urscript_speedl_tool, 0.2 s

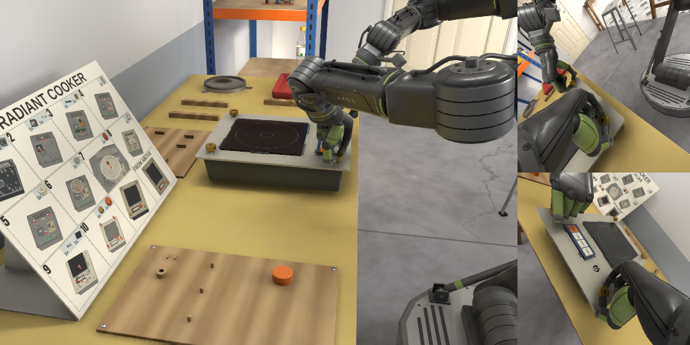R 197 439 1075, -1 100 0, -95 -1 -30, 8, tips 17 31 107, 18 62 108, 6 45 63, -10 42 56, -22 42 51. L 158 437 867, 0 100 0, -54 0 -84, 9, tips 18 -30 106, 18 -62 108, 7 -45 64, -10 -43 56, -22 -41 51. Base. Camera 506, 0 47 88, 100 0 0

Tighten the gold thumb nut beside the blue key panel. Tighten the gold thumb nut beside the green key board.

speedl(in_tool([-0.002, -0.006, 0.000, 0.01, 0.01, 1.36]), a=5) # right
rq_move(255) # right
set_thumb([0.000, 0.000, 0.000]) # right
set_index([0.000, 0.000, 0.000]) # right
set_middle([0.000, 0.000, 0.000]) # right
set_ring([0.000, 0.000, 0.000]) # right
set_little([0.000, 0.000, 0.000]) # right
speedl(in_tool([-0.001, -0.002, 0.000, 0.01, 0.00, 1.35]), a=5) # left
rq_move(238) # left
set_thumb([0.000, 0.000, 0.000]) # left
set_index([0.000, 0.000, 0.000]) # left
set_middle([0.000, 0.001, 0.007]) # left
set_ring([0.000, 0.001, 0.005]) # left
set_little([-0.001, 0.002, 0.005]) # left
set_base([0.000, 0.000, 0.00])
